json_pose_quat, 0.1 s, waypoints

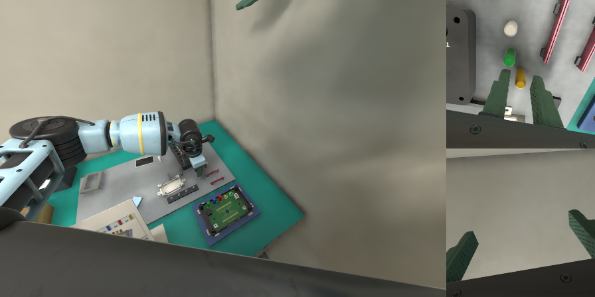R 632 54 1461, 76 56 -33, -17 -33 -93, 110. L 483 169 900, 0 0 -100, -79 -62 0, 26. Base. Camera 127 11 1418, 69 9 -71, 14 -99 0
{"right": {"position": [0.632, 0.054, 1.461], "rotation": [0.493, -0.756, 0.307, -0.302], "gripper": 0.110}, "left": {"position": [0.483, 0.169, 0.900], "rotation": [0.000, -0.899, 0.438, -0.001], "gripper": 0.026}, "base": [0.000, 0.000, 0.000]}

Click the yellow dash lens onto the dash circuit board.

{"right": {"position": [0.632, 0.053, 1.461], "rotation": [0.492, -0.757, 0.307, -0.301]}, "left": {"position": [0.483, 0.169, 0.898]}}
